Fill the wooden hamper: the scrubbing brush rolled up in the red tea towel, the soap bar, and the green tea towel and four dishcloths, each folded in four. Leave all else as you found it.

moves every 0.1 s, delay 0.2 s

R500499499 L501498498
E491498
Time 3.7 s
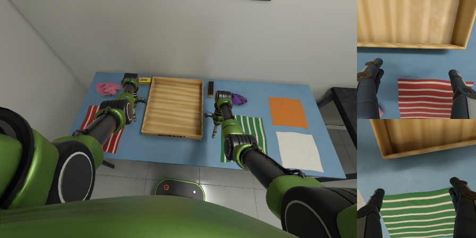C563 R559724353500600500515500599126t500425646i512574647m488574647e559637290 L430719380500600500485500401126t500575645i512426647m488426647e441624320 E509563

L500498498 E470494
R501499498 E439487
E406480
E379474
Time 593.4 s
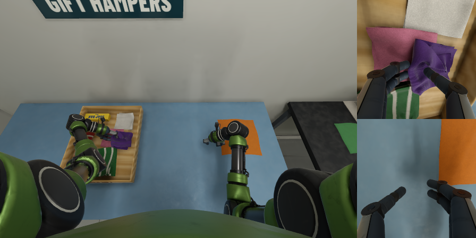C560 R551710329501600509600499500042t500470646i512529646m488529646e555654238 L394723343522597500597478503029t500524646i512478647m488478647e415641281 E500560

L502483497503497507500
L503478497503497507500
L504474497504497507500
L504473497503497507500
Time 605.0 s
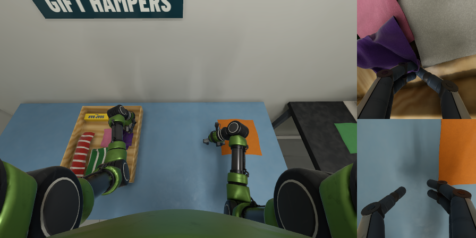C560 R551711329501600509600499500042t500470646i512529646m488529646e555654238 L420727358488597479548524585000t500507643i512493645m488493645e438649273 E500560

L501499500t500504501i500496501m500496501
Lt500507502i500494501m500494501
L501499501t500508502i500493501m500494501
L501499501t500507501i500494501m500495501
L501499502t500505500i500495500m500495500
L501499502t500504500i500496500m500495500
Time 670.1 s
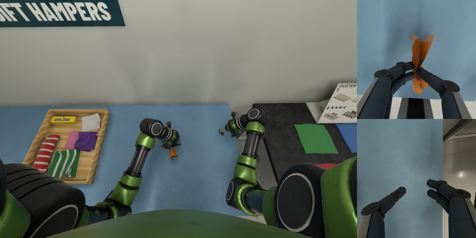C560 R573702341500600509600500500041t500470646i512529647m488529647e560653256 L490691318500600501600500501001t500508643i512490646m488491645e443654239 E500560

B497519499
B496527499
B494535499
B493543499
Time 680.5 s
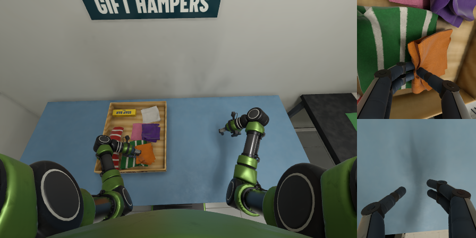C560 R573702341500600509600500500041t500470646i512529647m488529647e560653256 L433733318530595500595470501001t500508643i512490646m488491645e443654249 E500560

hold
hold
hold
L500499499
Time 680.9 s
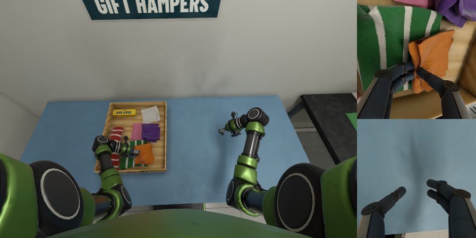C560 R573702341500600509600500500041t500470646i512529647m488529647e560653256 L432734318531595500595469501001t500508643i512490646m488491645e441654250 E500560

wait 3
L500499499500500501500t500493497
L499499499500500502500i500507498m500506498
L499499499500500504500t500497499i500504499m500503499
L498499499500500504500t500504501i500498500m500497500
L497499499500500504500t500509502i500494501m500493501
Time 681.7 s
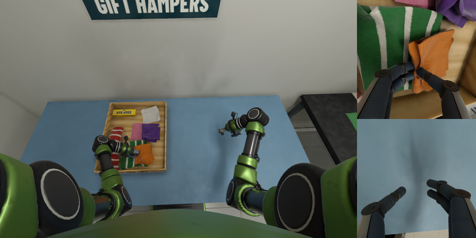C560 R573702341500600509600500500041t500470646i512529647m488529647e560653256 L432734318529596500596471501001t500508643i512490646m488491645e442654250 E500560

L496498500501500504500
L496499499501500504500t500510501i500492501m500492501
L496499499500500504500t500505500i500495500m500495500
L496498499500500504500t500507500i500493500m500493500
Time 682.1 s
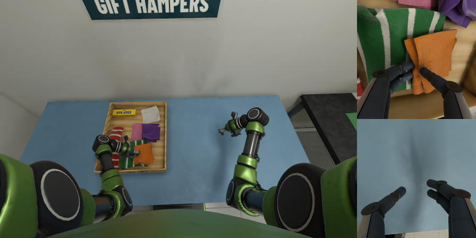C560 R573702341500600509600500500041t500470646i512529647m488529647e560653256 L430733318524597501597476501014t500516645i512485647m488485646e443654248 E500560

L496498499500500504500t500503500i500496500m500496500
L496498499500500504500t500503500i500496500m500496500
L494497499500500504500
L493496499500500504500
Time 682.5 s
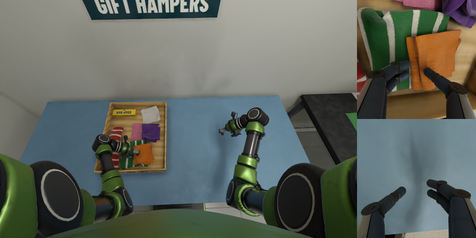C560 R573702341500600509600500500041t500470646i512529647m488529647e560653256 L429733318519598500598481501028t500523645i512478647m488478646e443654247 E500560

L493496499500500505500t500501500i500499500m500499500
L493495499500500505500t500501500
L495493500500500505500t500501500i500499500m500499500
L497490499500500505500
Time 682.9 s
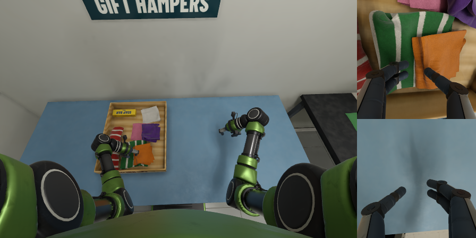C560 R573702341500600509600500500041t500470646i512529647m488529647e560653256 L426732317514599500599486501031t500524645i512476647m488477646e444654246 E500560

L498485499500500505500t500501500m500499500
L499480499500500505500
L500476499500500505500t500501500i500499500m500499500
L500476499500500505500
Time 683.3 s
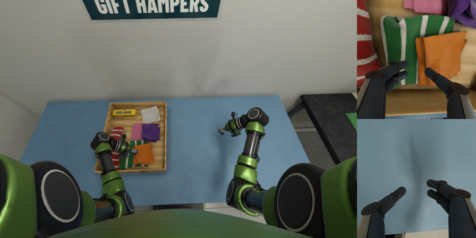C560 R573702341500600509600500500041t500470646i512529647m488529647e560653256 L425728317508600500600492501032t500525645i512476647m488476646e445654245 E500560

L501477499500500505500t500501500i500499500m500499500
L502481498500500504500
L505483497t500501500i500499500m500499500
L510486496t500501500i500499500m500499500
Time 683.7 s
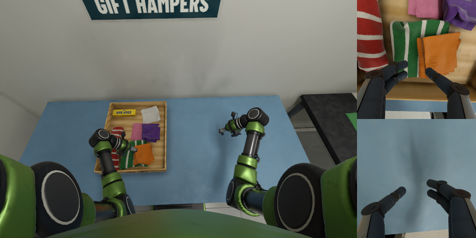C560 R573702341500600509600500500041t500470646i512529647m488529647e560653256 L425719318501600500600499501034t500526645i512475647m488475647e447654242 E500560

L516487495t500502500i500498500m500498500
L521489494
L525490492t500502500i500498500m500498500
L528492491t500501500
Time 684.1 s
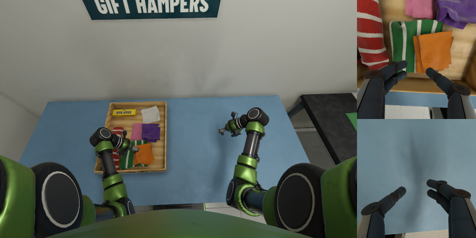C560 R573702341500600509600500500041t500470646i512529647m488529647e560653256 L429714316500600500600500501037t500528645i512473647m488473647e448654238 E500560

L529493491
L520495493
hold
hold
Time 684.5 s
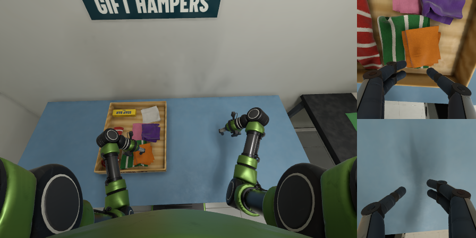C560 R573702341500600509600500500041t500470646i512529647m488529647e560653256 L439711314500600500600500501040t500529646i512472647m488472647e449653232 E500560

L500500499
hold
L500500499
hold
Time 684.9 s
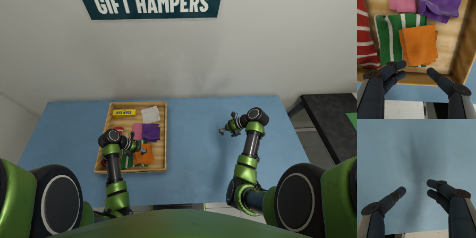C560 R573702341500600509600500500041t500470646i512529647m488529647e560653256 L440711313500600500600500501040t500529646i512472647m488472647e450653231 E500560

L500500499
hold
L500500500
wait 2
L500500499
hold
L502503499500500501500t500503500i500497500m500497500
L505508498500500503500
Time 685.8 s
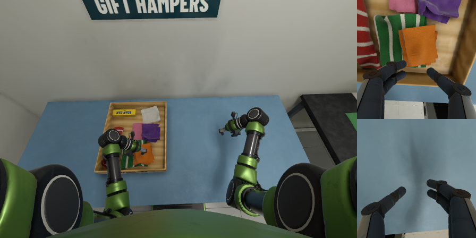C560 R573702341500600509600500500041t500470646i512529647m488529647e560653256 L440711313500600500600500501040t500529646i512472647m488472647e450653231 E500560

L508512498500500505500t500506500i500494500m500494500
L510513498500500507500
L510513499500500507500t500506500i500494500m500494500
L509514499501500507500
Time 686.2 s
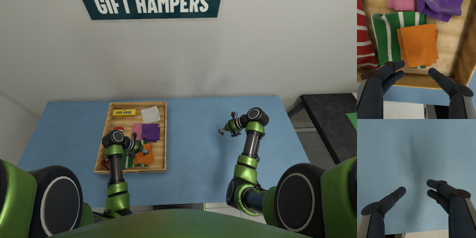C560 R573702341500600509600500500041t500470646i512529647m488529647e560653256 L442715313496600500600504501048t500533646i512468647m488468647e449653230 E500560

L508514499501500506500t500506500i500493500m500494500
L508513499500500506500t500505500m500495500
L507513499500500506500t500507500i500493500m500493500
L506513499500500507500
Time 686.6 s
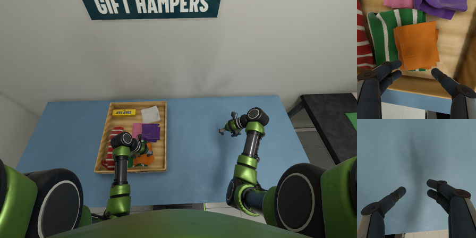C560 R573702341500600509600500500041t500470646i512529647m488529647e560653256 L445720313487599500599513501061t500540646i512461647m488462647e448653228 E500560

L506513499501500506500t500506500i500494500m500493500
L505512498500500506500
L504512498500500506500t500506500i500494500m500494500
L503512499500500507500
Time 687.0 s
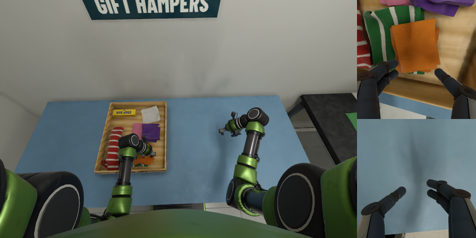C560 R573702341500600509600500500041t500470646i512529647m488529647e560653256 L448725313479598500598521501074t500546646i512455647m488455647e446653228 E500560

L501513499
L500513499500500503500
L500513499
L500513500
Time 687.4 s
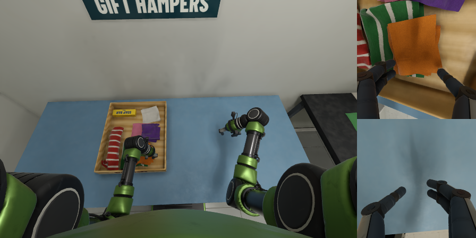C560 R573702341500600509600500500041t500470646i512529647m488529647e560653256 L448729313472596499596529501084t500551646i512450647m488450647e444653228 E500560

L500512500
L500509499
L500506499
hold
